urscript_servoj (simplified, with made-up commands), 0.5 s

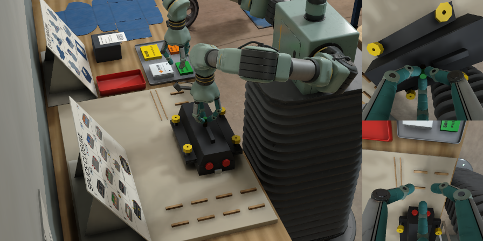R joints 99 50 -87 117 -120 118 52, 430 -235 167, 0 0 -100, -91 42 0, 36, tips 0 -26 146, 23 13 146, -22 14 147. L joints 121 22 -120 115 -91 75 -26, 423 82 140, 0 0 -100, 7 -100 0, 10, tips 0 13 146, 11 -6 145, -12 -7 145. Torso joints 323. Base. Camera 845 1470 1291, -19 -76 -62, -97 26 -2
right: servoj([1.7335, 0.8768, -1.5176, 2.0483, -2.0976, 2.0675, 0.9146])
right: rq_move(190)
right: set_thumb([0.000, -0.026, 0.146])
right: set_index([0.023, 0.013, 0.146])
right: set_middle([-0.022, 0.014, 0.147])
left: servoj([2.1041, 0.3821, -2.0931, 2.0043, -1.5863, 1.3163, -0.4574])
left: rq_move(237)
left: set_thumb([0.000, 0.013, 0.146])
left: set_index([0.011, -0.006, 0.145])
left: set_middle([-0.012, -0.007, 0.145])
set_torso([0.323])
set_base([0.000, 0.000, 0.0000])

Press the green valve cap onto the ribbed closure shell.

right: set_index([0.023, 0.012, 0.147])
left: servoj([2.0997, 0.3845, -2.0912, 2.0075, -1.5919, 1.3189, -0.2805])
left: rq_move(255)
left: set_thumb([0.000, 0.006, 0.142])
left: set_index([0.002, 0.000, 0.140])
left: set_middle([-0.002, -0.002, 0.139])
set_base([0.000, 0.000, 0.0002])
